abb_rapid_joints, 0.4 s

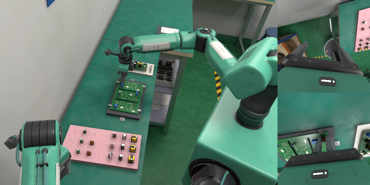R joints 88 51 -96 89 -91 82 16, 644 -337 36, 1 0 -100, 38 -93 0, 15. L joints 109 75 -89 122 104 -103 49, 439 376 224, 0 0 -100, 0 -100 0, 110. Torso joints 544. Camera 109 632 915, 31 -69 -65, -86 -49 11
T_ROB_R: MoveAbsJ [88.3,50.9,-95.9,89.0,-91.5,82.1,16.0], vmax, fine, tool0;
T_ROB_R: g_MoveTo 14.7;
T_ROB_L: MoveAbsJ [108.9,75.3,-89.4,122.3,104.4,-103.2,48.7], vmax, fine, tool0;
T_ROB_L: g_MoveTo 110.0;
Set_torso [544.1];

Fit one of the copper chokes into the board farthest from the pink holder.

T_ROB_R: MoveAbsJ [88.2,50.9,-96.0,88.9,-91.5,82.1,16.0], vmax, fine, tool0;
T_ROB_R: g_MoveTo 29.7;
